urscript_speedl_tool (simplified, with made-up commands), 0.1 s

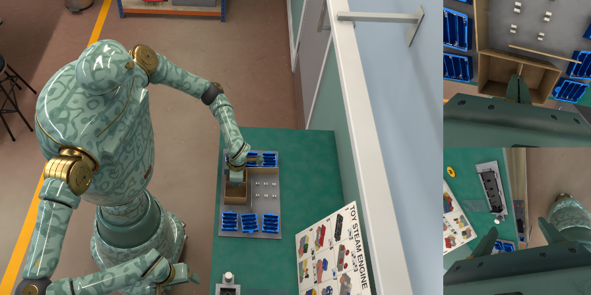R -107 1273 461, 32 94 13, -94 33 -7, 85. L 67 1377 887, 1 100 0, -4 0 -100, 1. Base. Camera 2234, 1 79 61, 100 -1 0

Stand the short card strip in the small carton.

right: speedl(in_tool([0.000, 0.000, 0.000, 0.00, 0.00, 0.00]), a=5)
right: rq_move(58)
left: speedl(in_tool([-0.003, 0.002, 0.013, 0.00, 0.00, 0.00]), a=5)
left: rq_move(255)
set_base([0.000, 0.000, 0.00])
